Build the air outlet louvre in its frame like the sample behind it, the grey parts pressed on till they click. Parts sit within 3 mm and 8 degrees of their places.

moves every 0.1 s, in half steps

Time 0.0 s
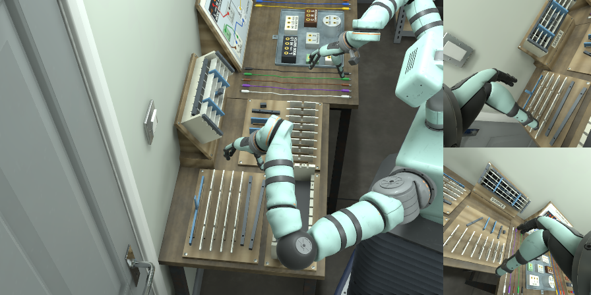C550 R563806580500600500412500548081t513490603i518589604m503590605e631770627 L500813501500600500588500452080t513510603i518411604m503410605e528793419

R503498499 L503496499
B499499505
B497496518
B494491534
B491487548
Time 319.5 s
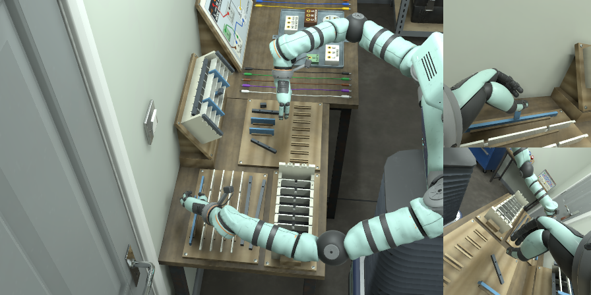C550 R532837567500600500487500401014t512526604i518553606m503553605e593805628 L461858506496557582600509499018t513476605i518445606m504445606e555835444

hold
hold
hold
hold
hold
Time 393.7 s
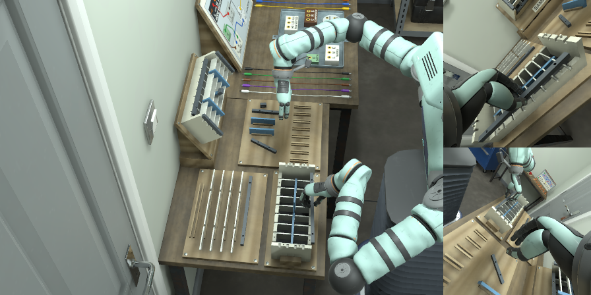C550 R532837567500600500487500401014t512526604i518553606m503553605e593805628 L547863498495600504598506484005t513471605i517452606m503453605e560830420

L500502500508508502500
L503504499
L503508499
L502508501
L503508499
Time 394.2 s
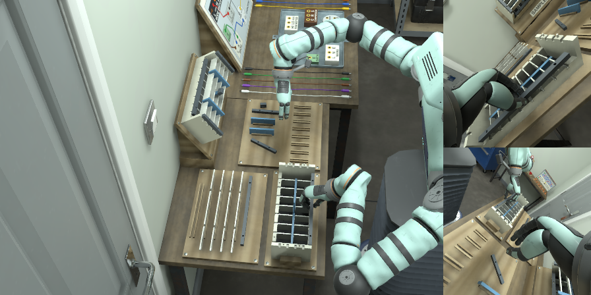C550 R532837567500600500487500401014t512526604i518553606m503553605e593805628 L547865499494600507598507480005t513471605i517452606m503453605e563833417

L503506499
L503504499
hold
L503498499
L503498499
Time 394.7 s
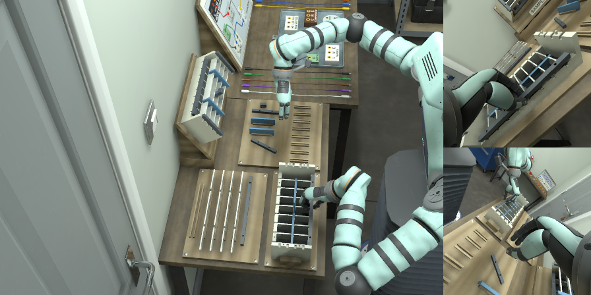C550 R532837567500600500487500401014t512526604i518553606m503553605e593805628 L547867498494600507598507480005t513471605i517452606m503453605e564834417

L500500500
hold
L503498499
hold
L503498499
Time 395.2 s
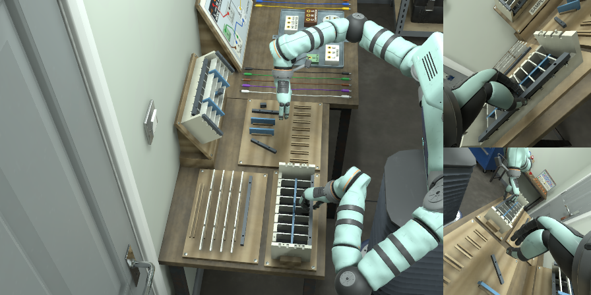C550 R532837567500600500487500401014t512526604i518553606m503553605e593805628 L547867498494600507598507480005t513471605i517452606m503453605e564834417

hold
hold
L503500499t500492498i500507498m500501500
L503502499t503476490i499518492m501507497
L503506499t505462477i498527484m501512493
L503510499t507458472i498530481m501515492
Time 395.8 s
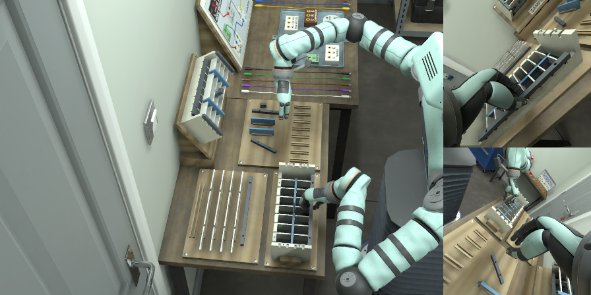C550 R532837567500600500487500401014t512526604i518553606m503553605e593805628 L547868498494600507598507481004t513470604i518453606m504453605e564835417

L503514499
L502518501
hold
hold
L500506500
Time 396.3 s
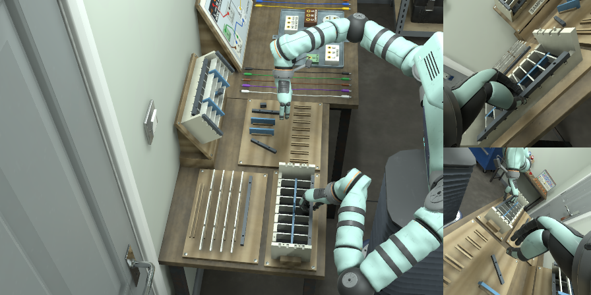C550 R532837567500600500487500401014t512526604i518553606m503553605e593805628 L547869498493599507598508480003t513469604i517453606m503453604e565835416

L502498501
L502492501
L503490499
L503490499
hold
